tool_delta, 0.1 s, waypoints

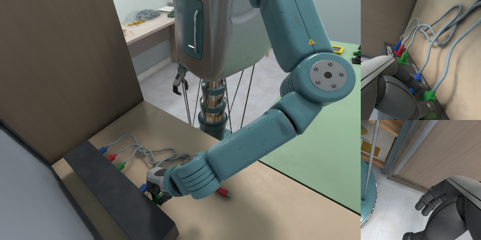R -54 724 1006, 26 96 13, -86 29 -43, 43, tips 15 18 124, 21 76 125, 4 76 125. L -116 504 200, -28 92 -27, 71 1 -70, 2, tips 18 -35 124, 16 -60 125, 7 -45 63. Base. Camera 1339, -7 70 71, 99 10 0

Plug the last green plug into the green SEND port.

R501501500499500500499t500500500i500500500m500500500 L485508505501499502498t503463479i508539476m500500500 B500500500
